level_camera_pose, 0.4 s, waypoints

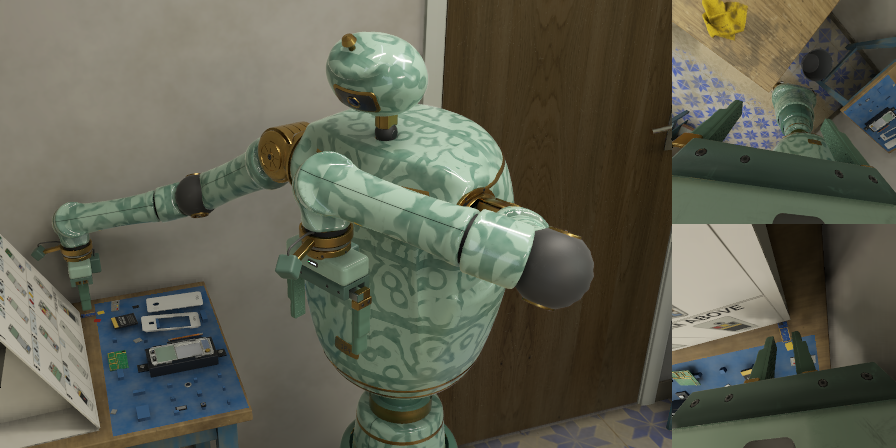R -583 1035 1646, 1 100 1, -31 0 95, 23. L -15 638 952, 0 100 0, -69 0 72, 110. Base. Camera 1074, 0 45 89, 100 1 0
R354759662501600501469500595023 L496660488500600500431500572110 B500500500

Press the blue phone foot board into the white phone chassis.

R354765662
